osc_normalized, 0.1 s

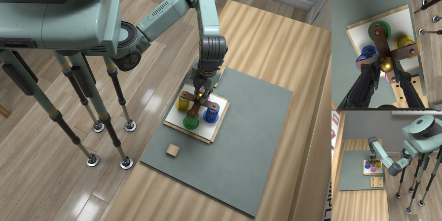R 535 -176 1021, -1 0 -100, -74 67 0, 26. Base. Camera 419 -686 1819, -2 48 -88, 100 3 0

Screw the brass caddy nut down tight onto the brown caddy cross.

[0.000, 0.000, -0.007, 0.000, 0.000, 0.000, 0.66, 0.000, 0.000, 0.000]
